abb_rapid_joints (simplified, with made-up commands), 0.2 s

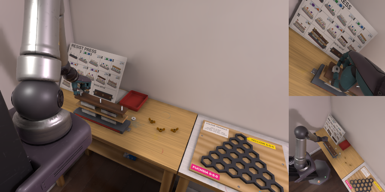R joints -30 38 7 124 60 -29 -29, 434 207 129, 1 0 -100, 100 0 1, 10, tips 17 29 106, 18 62 107, 6 45 62, -10 42 56, -22 42 51. Torso joints 800. Base. Camera -204 -398 700, 77 30 -56, 41 -91 8
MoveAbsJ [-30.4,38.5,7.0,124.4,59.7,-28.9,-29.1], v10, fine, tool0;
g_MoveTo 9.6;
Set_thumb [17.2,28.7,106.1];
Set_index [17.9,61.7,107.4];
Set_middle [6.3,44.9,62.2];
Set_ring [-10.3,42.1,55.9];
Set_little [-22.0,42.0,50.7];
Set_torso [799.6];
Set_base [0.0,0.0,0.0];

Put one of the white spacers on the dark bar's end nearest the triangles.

MoveAbsJ [-29.7,41.1,7.7,123.9,56.8,-30.5,-26.3], v60, fine, tool0;
g_MoveTo 0.0;
Set_thumb [16.9,30.4,104.8];
Set_index [18.9,55.7,104.4];
Set_middle [6.3,44.9,62.1];
Set_ring [-10.3,43.1,55.9];
Set_little [-21.5,42.0,50.5];
Set_base [-0.1,0.1,0.0];
